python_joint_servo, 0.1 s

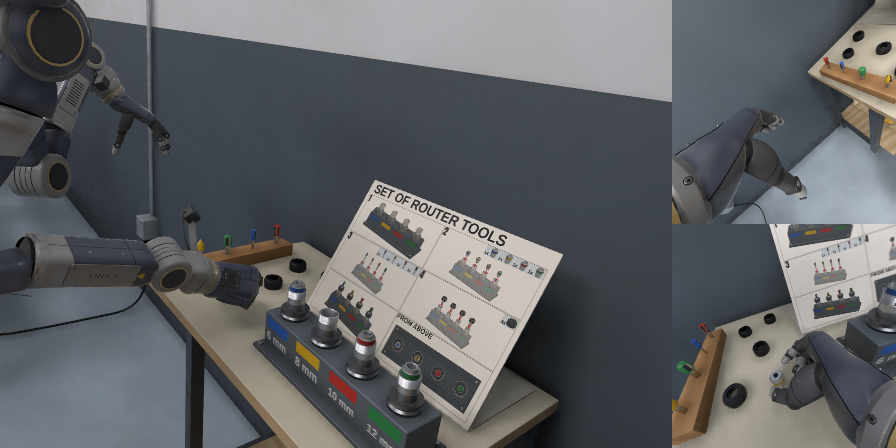R joints -20 -23 11 97 25 -16 40, 422 -116 46, 38 66 -65, 87 -49 0, 25, tips 15 19 124, 15 75 126, 6 44 74, -10 40 66, -21 39 60. L joints 19 15 24 120 25 -109 -41, 383 339 219, 0 0 -100, -98 19 0, 96, tips 15 12 123, 21 -106 124, 4 -106 125, -13 -107 122, -28 -104 102. Torso joints 680. Base. Camera -28 -929 529, 61 72 -34, 78 -61 11
right.servo_j([-0.354, -0.409, 0.189, 1.693, 0.440, -0.283, 0.691])
right.gripper.move(0.025)
right.move_thumb(0.015, 0.019, 0.124)
right.move_index(0.015, 0.075, 0.126)
right.move_middle(0.006, 0.044, 0.074)
right.move_ring(-0.010, 0.040, 0.066)
right.move_little(-0.021, 0.039, 0.060)
left.servo_j([0.337, 0.262, 0.417, 2.094, 0.436, -1.903, -0.719])
left.gripper.move(0.096)
left.move_thumb(0.015, 0.012, 0.123)
left.move_index(0.021, -0.106, 0.124)
left.move_middle(0.004, -0.106, 0.125)
left.move_ring(-0.013, -0.107, 0.122)
left.move_little(-0.028, -0.104, 0.102)
torso.move(0.680)
base.move(0.000, 0.000, 0.000)

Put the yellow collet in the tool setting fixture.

right.servo_j([-0.339, -0.383, 0.159, 1.639, 0.424, -0.249, 0.697])
right.move_thumb(0.015, 0.020, 0.124)
right.move_little(-0.022, 0.039, 0.059)
